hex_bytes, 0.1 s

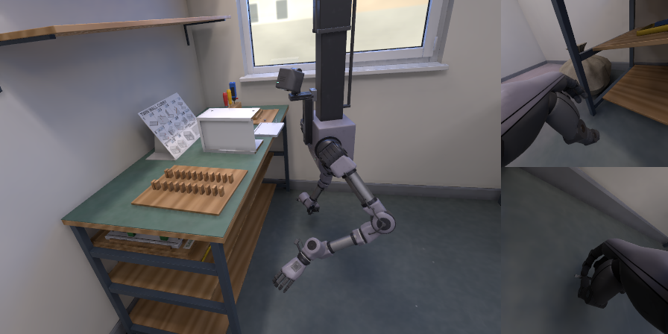R 328 1372 1709, -4 100 -5, 76 6 65, 0, tips 15 39 108, 21 54 109, 5 45 64, -12 42 58, -27 39 53. L 26 1079 887, -43 90 11, 68 24 69, 65, tips 15 -6 124, 24 -87 125, 5 -87 125, -14 -86 122, -36 -87 109. Base. Camera 1417, -5 47 88, 99 11 0

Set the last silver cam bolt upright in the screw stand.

7FF8027D3800800800FFF800800800800800800800800800800800800800800800800800800800800800520800800800800800800800800800800800800800800800800800800
